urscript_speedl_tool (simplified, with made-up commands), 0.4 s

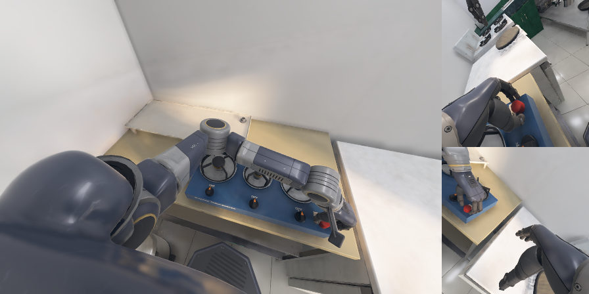R 530 386 -36, 0 100 0, 14 0 99, 96, tips 15 -12 123, 21 106 124, 4 106 125, -13 107 122, -28 104 102. L 338 526 118, -1 100 0, -98 -1 19, 34, tips 15 -22 124, 23 -71 126, 6 -71 125, -10 -40 66, -21 -39 59. Base. Head 28 50. Camera 611, 0 77 64, 100 0 0

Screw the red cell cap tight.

right: speedl(in_tool([0.000, 0.000, 0.000, 0.00, 0.00, 0.00]), a=5)
right: rq_move(0)
right: set_thumb([0.000, 0.000, 0.000])
right: set_index([0.000, 0.000, 0.000])
right: set_middle([0.000, 0.000, 0.000])
right: set_ring([0.000, 0.000, 0.000])
right: set_little([0.000, 0.000, 0.000])
left: speedl(in_tool([-0.002, -0.002, -0.002, -0.01, 0.01, -1.86]), a=5)
left: rq_move(165)
left: set_thumb([0.000, 0.000, 0.000])
left: set_index([0.000, 0.000, 0.000])
left: set_middle([0.000, 0.000, 0.000])
left: set_ring([0.000, 0.000, 0.000])
left: set_little([0.000, 0.000, 0.000])
set_base([0.000, 0.000, 0.000])
set_head([0.00, 0.00])
